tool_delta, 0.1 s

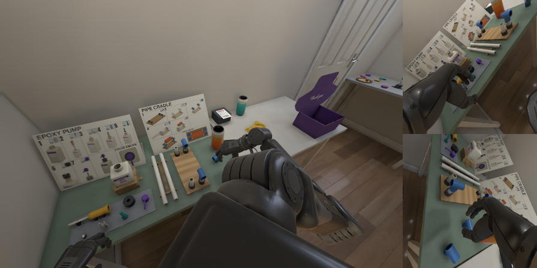R 125 571 439, 1 98 19, -99 -2 14, 34, tips 15 22 124, 24 71 126, 7 71 126, -10 40 66, -21 39 60. L -305 566 68, 0 98 17, -1 17 -98, 35, tips 15 -22 124, 24 -72 126, 6 -72 125, -10 -40 66, -21 -39 59. Base. Head -59 42. Camera 705, 0 67 74, 100 0 0

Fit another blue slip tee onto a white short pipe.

R478465515503508519499t500500500i500500500m500500500r500500500l500500500 L500500500500500500500t500501500i500500500m500500500r500500499l500500499 B500500500
